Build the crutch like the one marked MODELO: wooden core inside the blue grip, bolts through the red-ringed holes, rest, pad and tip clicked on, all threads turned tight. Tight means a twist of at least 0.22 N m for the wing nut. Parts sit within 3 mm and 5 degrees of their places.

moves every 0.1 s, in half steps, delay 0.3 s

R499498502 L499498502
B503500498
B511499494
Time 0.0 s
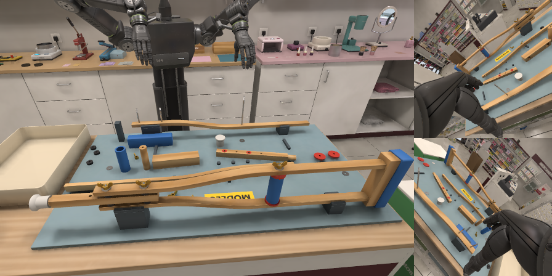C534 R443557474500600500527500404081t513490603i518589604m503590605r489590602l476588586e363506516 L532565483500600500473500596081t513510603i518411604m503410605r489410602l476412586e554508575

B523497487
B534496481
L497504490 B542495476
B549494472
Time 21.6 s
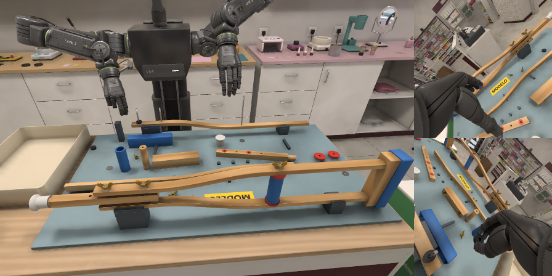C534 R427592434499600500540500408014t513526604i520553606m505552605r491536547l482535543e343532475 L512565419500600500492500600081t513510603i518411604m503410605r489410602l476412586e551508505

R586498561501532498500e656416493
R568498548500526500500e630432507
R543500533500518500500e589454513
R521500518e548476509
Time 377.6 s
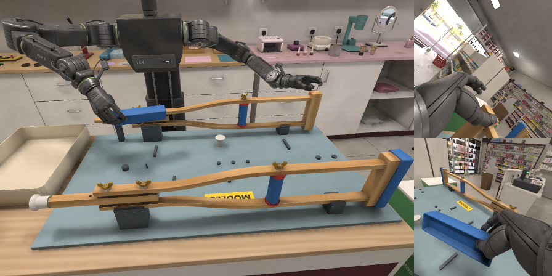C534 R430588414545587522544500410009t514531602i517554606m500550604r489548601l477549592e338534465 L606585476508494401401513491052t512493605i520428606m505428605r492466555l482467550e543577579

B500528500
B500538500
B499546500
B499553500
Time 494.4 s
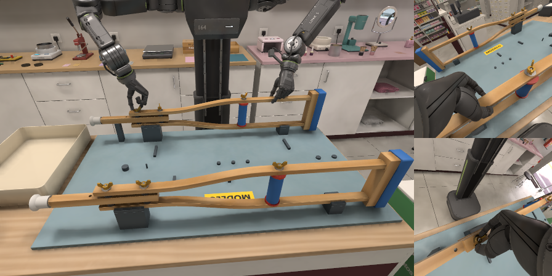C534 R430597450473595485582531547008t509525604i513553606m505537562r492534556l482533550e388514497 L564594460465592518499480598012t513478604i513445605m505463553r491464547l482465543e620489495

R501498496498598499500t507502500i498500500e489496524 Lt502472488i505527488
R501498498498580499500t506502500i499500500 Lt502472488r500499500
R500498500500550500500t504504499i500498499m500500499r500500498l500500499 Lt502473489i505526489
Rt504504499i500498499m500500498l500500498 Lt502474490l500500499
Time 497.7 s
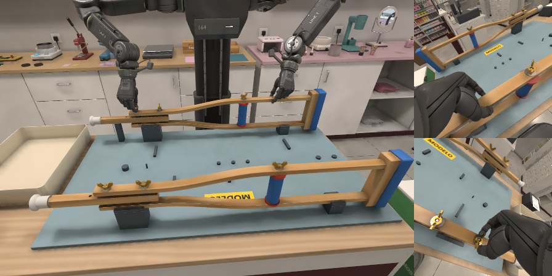C534 R431597449505595530485531406007t505525603i515553605m505537560r492534553l482533548e383515507 L564594460465592518499480598012t513478604i513445606m505462553r492464547l481465543e620489495

R497498501502496501500t507503500l500501499 Lt500484495i502514495
R499498502502468501500t506502500i499501500l500501500 Lt500483495
R504498501502438501500t506499501i499502501m500500502r500500502l500500501 Lt500480493i503518494
R504498501500412500500t505497501i498504501 Lt501476491i504522492
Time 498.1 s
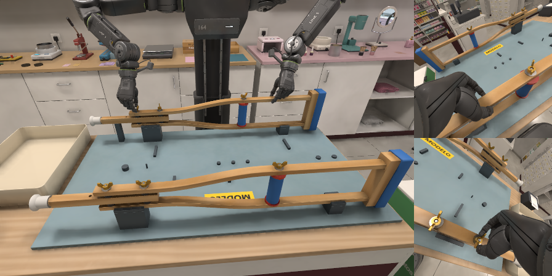C534 R430597449505595530484530406007t507525604i514553605m505537560r492534553l482533548e384515507 L564594460465592518499480598012t513478604i513445605m505462553r492464547l481465543e620489495

R506496502500406500500t504497500l500500501 Lt501475491i504523491
R506490502498424499500t503498500m500500501r500500501l500500501 Lt501474490i502525490
R503480503498450499500m500500501 Lt501471488i501527488
R501468503 Lt503474490i504524490
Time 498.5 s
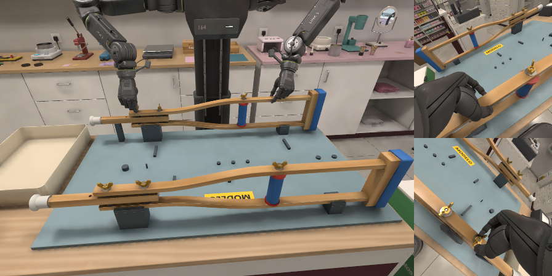C534 R430597449494595531518532407011t511523605i513555606m505537561r492534554l482533549e383515508 L564594460465592518499480598011t513477604i517446605m505462553r492464547l481465543e620489495

R501462503500490500500 Lt503480493i503518493l500500499
R503470503 Lt502485496i501514496
Lt501487497i500511497
Lt501489497i501510497
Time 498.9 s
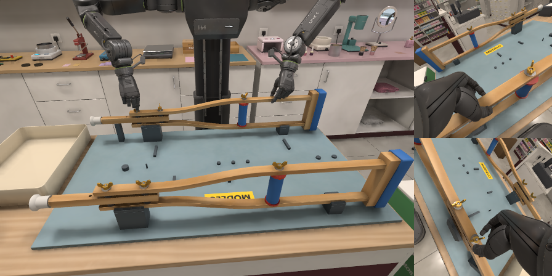C534 R430594449486595527544531415013t513522604i513557606m505537562r492534555l482533550e383514509 L564594460465592518499480598011t512477604i515446605m505462553r492464547l481465543e620489495

R499498502 Lt501491498i501507498
Lt501493499i500506499m500501501r500500501l501500501
Lt502490498i501508498
R504496501500496500500t499495500i500505500 Lt502485496i502513497
R506492502500488500500t499490500i500510500 Lt502486496i502512497
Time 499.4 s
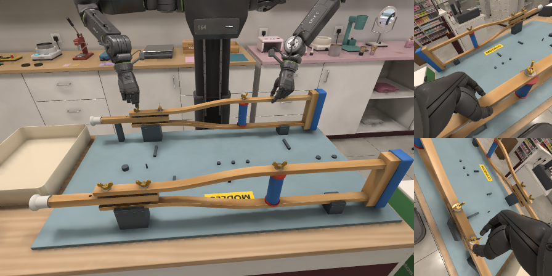C534 R431591449486595527544531416013t513522604i513557606m505537562r492534555l482533550e382513510 L564594460465592518500480598012t512478604i513445605m505462553r492464547l481465542e620489495

R512488502500478500500t500487500i500513500 Lt502489497i501510497m500499500
R516482502500466500500 Lt501491498i500507498
R521478501500458500500 Lt501493498i500505498
R521476501500452500500t500498500 Lt501492498i500506498m500500501r500501501l500500501
R521478501500450500500e506490479 Lt502489497i501509498
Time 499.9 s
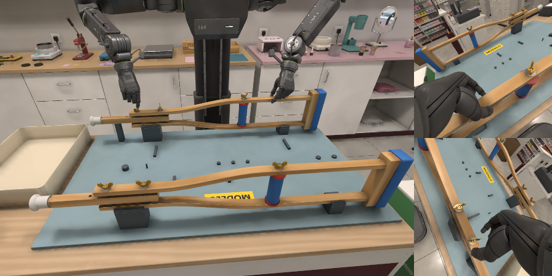C534 R431590449484595526549531419026t512513605i513566606m505537562r492534555l482533550e382513510 L564594460465592518500480598011t513478605i514445606m505463554r492464548l482465543e620489495

R523480500500450500500 Lt502484495i502514496
R523484500500450500500 Lt503476492i504522492
R523488502500450500500 Lt503475491i504524491m500500499r500499499l500500499
R522494504500450500500 Lt503476491i502523491
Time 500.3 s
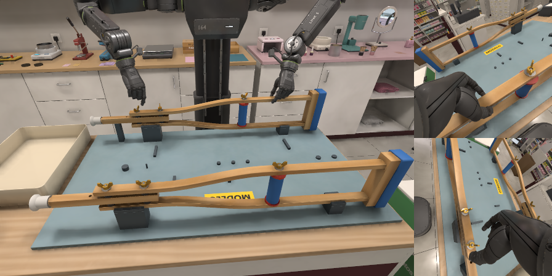C534 R434586449478595521569531434033t513508604i513571606m505537562r492534555l482533550e383513508 L564594460465592518500480598012t512478604i513445605m505462554r492465549l482465544e620489495

R520496503500450500500 Li501522491
R521498501500450500500 Lt502479493i501519493m500500499r500500499
R521498501500450500500 Lt502481494i501517494
R523500502500450500500e514494467 Lt503485495i502513496
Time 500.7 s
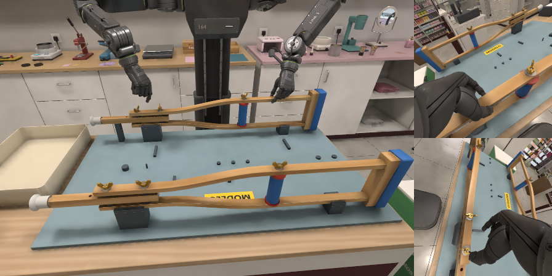C534 R438584448472595514585531457033t513508604i513571606m505537562r492534555l482533550e384512504 L564594460465592518499480598011t513477604i515446605m505462554r492464548l482465543e620489494

R523500502500450500500e514494467 Lt503489497i502509498
R521498501500450500500e514494467 Lt502491498i501507499
R520498503500450500500e515496469
R520498503500450500500 Lt502490498i501509498
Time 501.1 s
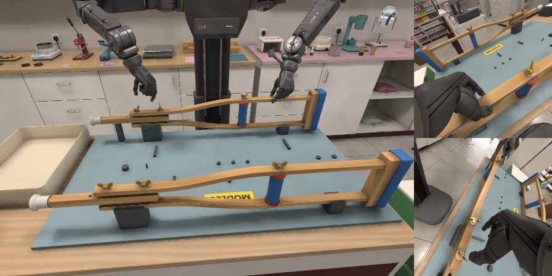C534 R441584448469595505594531484033t513508604i513571606m505537562r492534555l482533550e386511500 L564594460465592518500480598011t512477604i513446605m505462553r492464547l481465543e620489494

R520500503500450500500 Lt502492498i501507498m500500501
R521502501500452500500 Lt501493499i500505499m500500502r500500501l501500501
R521504501500450500500 Lt501495499i500504499m500501503r500501502l501501502
R521508501500450500500 Lm500501503r500501503
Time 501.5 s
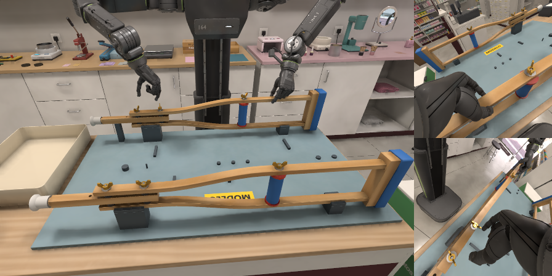C534 R445584448469595496594531512033t513508604i513571606m505537562r492534555l482533550e389510495 L564594460465592518500481598012t513478605i513445606m505462553r492464547l481465543e620489495

R518512502500450500500 Li500504499l500501502
R518512502500452500500 Lt500496499m500500502r500500502l500500502
R518512502500454500500 Lt501493499i501506499
R516510502500460500500e521498471 Lt501491498i501508498r499500500l500499500
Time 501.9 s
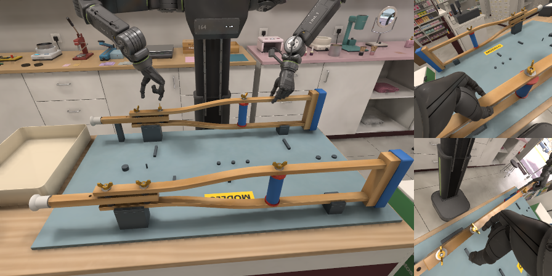C534 R448585447472595487586531539033t513508604i513571606m505537562r492534555l482533550e392511490 L564594460465592518500480598012t513478605i513445606m505463555r492465549l482466545e620489495

R512508502500468500500 Lt501489497i501510497m500499498r500500498l500499498
R508504501500480500500 Lt501490498i501509498m500500498
R504502501500488500500 Lt501491498i501508498m500500498r500499498
R501500503 Lt501489497i501509497m500500498r500499498l500500499
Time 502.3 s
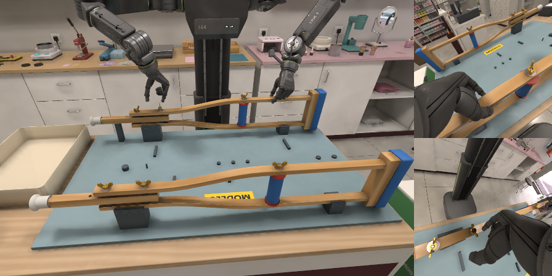C534 R452587447476595480572531562033t513508604i513571606m505537562r492534555l482533550e395512485 L564594460465592518500480598012t513478605i513445606m506463557r492465551l482466546e620489495

Lt501490498i501509498l500500499
Lt501491498i501508498
Lt501487497i502511497
R501502503 Lt501489497m500499499
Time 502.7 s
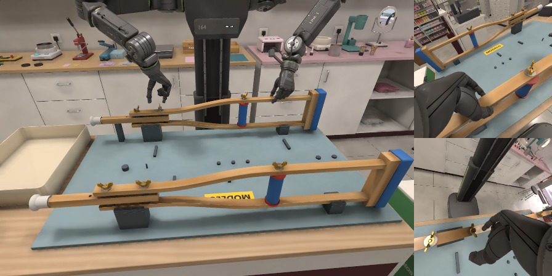C534 R453588447479595478566531568033t513508604i513571606m505537562r492534555l482533550e397511483 L564594460465592518500480598011t513478605i512445605m506463555r492464549l482465544e620489495

R499516504 Li501509497
R496532501 Lt501490498i501509498
R494532487 Lt501489497
R492524474 Lt501485496i502514496
R485510471 Lt501486496i502514496
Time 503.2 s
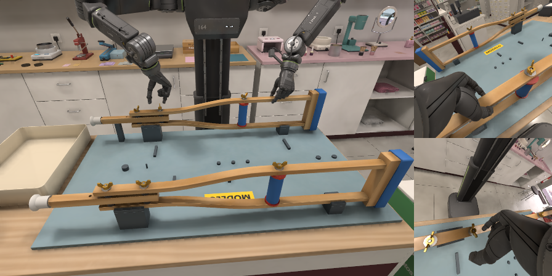C534 R453589447479595478566531568033t513508604i513571606m505537562r492534555l482533550e397512483 L564594460465592518500480598012t513478604i513445605m506462553r492464548l482465544e620489495

R470504476 Lt502488497i502511497l500499499
R460500492 Lt501490498i501509498
R457500508 Lt501492498i501508498
R463500527i501496500 Li501507498m500500501l501501501
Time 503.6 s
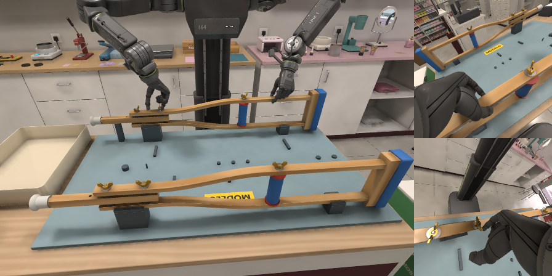C534 R451594443479595478566531568033t513508604i513571606m505537562r492534555l482533550e398514481 L564594460465592518500480598011t513478604i512445605m506462553r492464548l482465543e620489495

R471500538 Lt500493498i501506498m500501502r500500501
R490500545i502495500 Lt500494499i501505499l501501502
R506500547e488494515 Lt500489497i501508498m500501502r500501501
R524502541 Lt501483495i502514496m500500501
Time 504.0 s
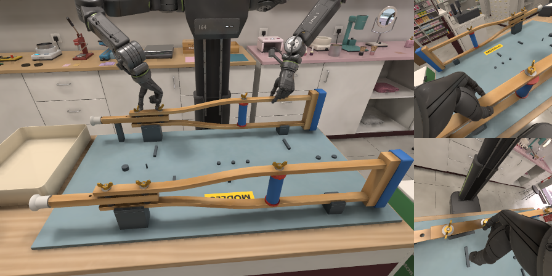C534 R444594444479595478566531568035t513508604i511573605m505537562r492534555l482533550e396514485 L564594460465592518500480598012t513478605i513445605m506462553r492464548l482465543e620489495

R537502528i502504500 Lt502477492i503519493m500499500l500500499
R545502510i502506500 Lt502479493m500499499r499499499
R546500491500500500500i501507500 Lt502480494i503518494m500499498l500499499
R537498475i500506500 Lt502481494r500499498l500499499
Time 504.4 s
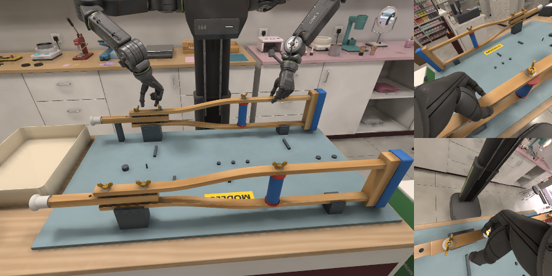C534 R445593451479595478566531568030t513508604i513564605m505537562r492534555l482533550e393513488 L564594460465592518499480598011t513478604i513446605m506463555r492465549l482466545e620489495

R524498464i499506500 Lt502483495i502516495
R504500459 Lt501484495i501515495
R485500460 Lt501486496i501514496
R469500469i498499500 Lt501487496i501513496
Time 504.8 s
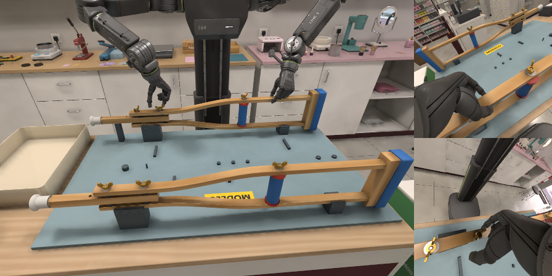C534 R452594449478595478566531568033t513508605i515571605m505537562r492534555l482533550e396514484 L564594460465592518499480598011t513477604i514445606m506462553r491464547l482465543e620489495

R459500483i498496500 Lt501488497i501512497
R456500503i498494500 Lt501489497i501511497
R457500518i499492500 Lt500490497
R468500535i500491501e477490528 Lt500490498i501510498
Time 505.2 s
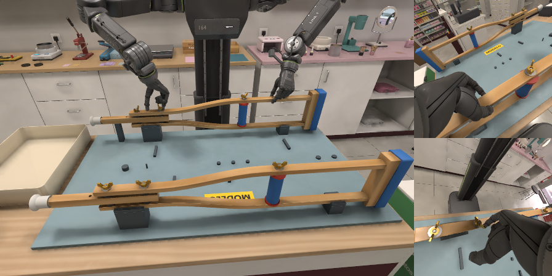C534 R450594442479595478566530568037t513508605i513577605m505537562r492534555l482533550e398514481 L564594460465592518499480598011t513477604i513445606m506462553r492464547l482465543e620489495

R482500544i502491501e480492527 Lt500491498i501509498
R501500549i502492501 Lt500490498
R517502547i502496500 Lt500491498i500506498
R533502533i502501500 Lt500493499i500504499m500501501r500500501l500501501
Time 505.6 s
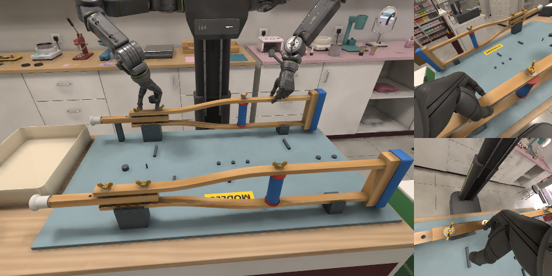C534 R444594445479595478567531568034t513508605i510572605m505537562r492534555l482533550e395514485 L564594460465592518500480598012t513478605i513445606m506462553r492464547l482465543e620489495

R543502518i502505500 Lt500494499i500503499m500501502r500501502l500501502
R546502497i501508501 Li500504499m500501503r500501503
R543500482i500510501 Ll501500502
R529500468i499510500 Lt501493498i501506498
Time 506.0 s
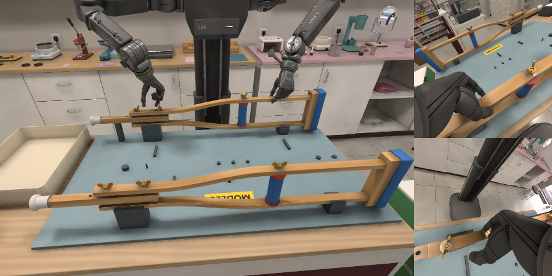C534 R446594451479595478567531568029t513508605i513562605m505537562r492534555l482533550e393513488 L564594461465592518500480598012t513479605i513445606m506462554r492464548l482465543e620489495

R512498460i499508499 Lt501492498i501507498
R494498459i498505499 Lt501490498i501510498r500500499
R476498466i498501500 Lt501486496i502515496m500500499l500500499
R463500480i498497500 Lt502478492i504523491
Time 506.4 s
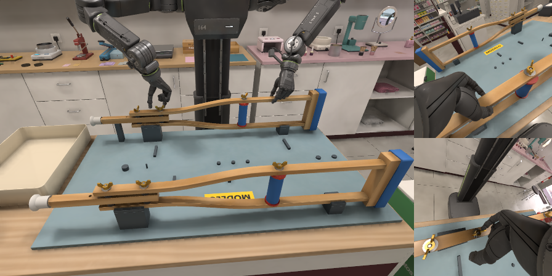C534 R452594448478595478566531568034t513508605i514572606m505537562r492534555l482533550e397514483 L564594460465592518500480598011t513478604i513444605m506463556r492465550l482466545e620489495

R455500496i498494500 Lt502479493i504522492m500499498r500499498l500500498
R457500514i499492500 Lt502483494i503518494
R466500530i501491501e477492528 Lt501484495i502516495m500499498l500499499
R480500542i502491501 Lt501486496i502514496r499500499l500499499
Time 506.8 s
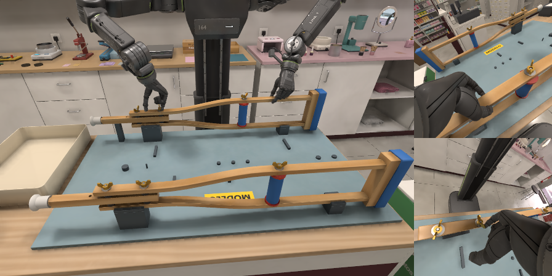C534 R448594442479595478566531568037t513508604i512578605m505537562r492534555l482533550e398514481 L564594460465592518500480598010t513477604i512445605m506463555r492465549l482466545e620489495

R493500549i503492501 Lt500487496i502512496
R513500547i503495500 Lt501488497i502511497
R528502540 Lt500489497i501510497
R540502523i501504500 Lt501485496i502513497
